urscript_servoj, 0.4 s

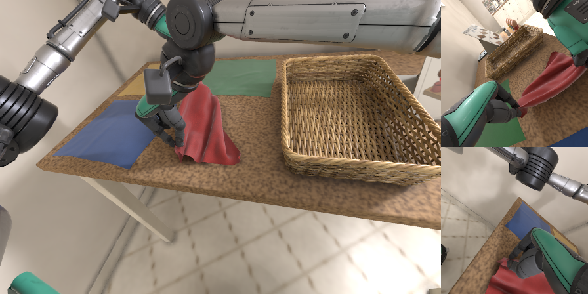R joints 123 -4 -89 80 112 -56 -17, 430 249 851, 0 -1 -100, -14 99 -1, 0, tips 14 33 124, 17 46 124, 7 45 63, -10 43 56, -22 42 51. L joints 110 50 -68 63 114 -94 -63, 633 292 885, 0 0 -100, -15 99 0, 0, tips 15 -40 126, 18 -54 126, 7 -45 63, -10 -43 56, -22 -42 51. Torso joints 83. Base. Head 22 28. Camera 241 35 1097, 59 33 -73, 35 -93 -14
servoj([2.1431, -0.0617, -1.5620, 1.3971, 1.9509, -0.9844, -0.3018]) # right
rq_move(255) # right
set_thumb([0.014, 0.033, 0.124]) # right
set_index([0.017, 0.046, 0.124]) # right
set_middle([0.007, 0.045, 0.063]) # right
set_ring([-0.010, 0.043, 0.056]) # right
set_little([-0.022, 0.042, 0.051]) # right
servoj([1.9210, 0.8781, -1.1790, 1.1046, 1.9855, -1.6358, -1.1082]) # left
rq_move(255) # left
set_thumb([0.015, -0.040, 0.126]) # left
set_index([0.018, -0.054, 0.126]) # left
set_middle([0.007, -0.045, 0.063]) # left
set_ring([-0.010, -0.043, 0.056]) # left
set_little([-0.022, -0.042, 0.051]) # left
set_torso([0.083])
set_base([0.000, 0.000, 0.0000])
set_head([0.3856, 0.4880])

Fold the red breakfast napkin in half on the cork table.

servoj([2.1942, 0.0063, -1.4979, 1.4256, 2.0006, -1.0644, -0.3100]) # right
set_thumb([0.016, 0.045, 0.121]) # right
set_index([0.019, 0.036, 0.120]) # right
set_middle([0.007, 0.044, 0.063]) # right
set_little([-0.021, 0.042, 0.051]) # right
servoj([1.9802, 0.8016, -1.1734, 1.0850, 1.9752, -1.6533, -1.0284]) # left
set_thumb([0.016, -0.058, 0.120]) # left
set_index([0.019, -0.038, 0.121]) # left
set_base([0.000, 0.000, 0.0004])
